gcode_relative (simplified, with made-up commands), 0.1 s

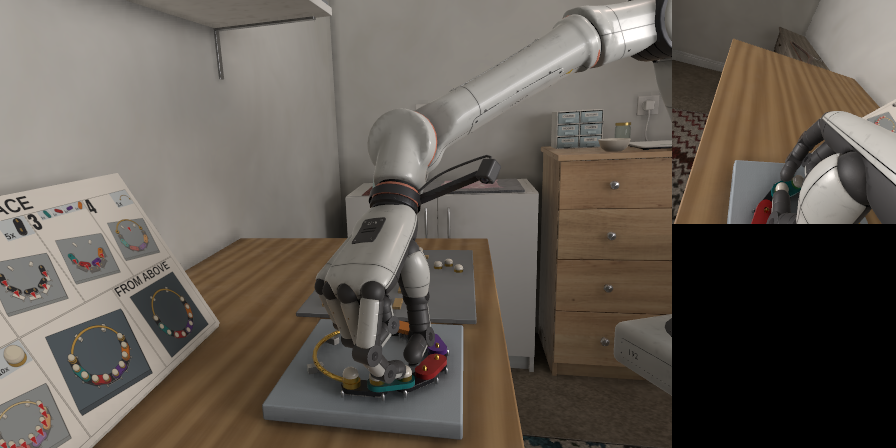R 662 138 44, -12 16 -98, 78 63 0, 5, tips 24 46 155, 26 83 157, 9 64 89, -14 61 80, -31 59 73. Base. Camera 812 626 334, -17 -96 -22, -98 18 -6

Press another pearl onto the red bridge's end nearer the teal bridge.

G91 G1 X-1.8 Y-11.6 Z8.9 A0.0 B0.1 C-0.5 S9.7
M100 (thumb) 0.0 0.9 0.0
M100 (middle) 0.0 0.0 2.0
M100 (ring) 0.0 -2.0 7.0
M100 (little) 1.0 -2.0 6.0
